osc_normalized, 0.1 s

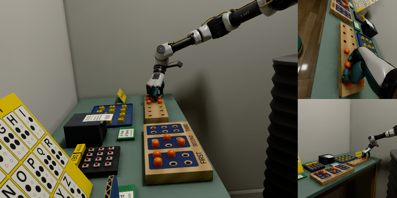R 319 -604 25, 0 0 -100, 83 56 0, 16, tips 17 25 107, 17 69 108, 6 43 74, -10 40 66, -22 39 59. Base. Camera 945 370 365, -49 -83 -27, -85 52 -6

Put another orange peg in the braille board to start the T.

[0.000, 0.000, 0.000, 0.000, 0.000, 0.000, 0.83, 0.000, 0.000, 0.000, 0.000, 0.000, 0.000, 0.000, 0.000, 0.000, 0.000, 0.000, 0.000, 0.000, 0.000, 0.000, 0.000, 0.000, 0.000]
